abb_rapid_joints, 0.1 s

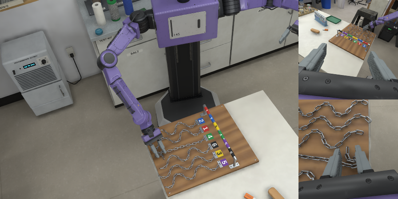R joints 86 47 56 80 47 12 47, 660 -259 30, 66 29 -70, 40 -92 0, 32. L joints 127 122 74 108 111 91 -89, 392 454 364, 57 -74 -35, -80 -60 -1, 94. Torso joints 740. Camera 1527 -239 1571, -62 -2 -78, 13 98 -12
T_ROB_R: MoveAbsJ [85.7,46.9,55.7,80.4,47.5,11.6,46.5], vmax, fine, tool0;
T_ROB_R: g_MoveTo 32.1;
T_ROB_L: MoveAbsJ [127.2,121.8,73.6,108.1,111.0,91.3,-89.4], vmax, fine, tool0;
T_ROB_L: g_MoveTo 94.0;
Set_torso [739.5];

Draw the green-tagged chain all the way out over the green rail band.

T_ROB_R: MoveAbsJ [86.4,47.0,55.3,80.8,47.9,11.7,46.3], vmax, fine, tool0;
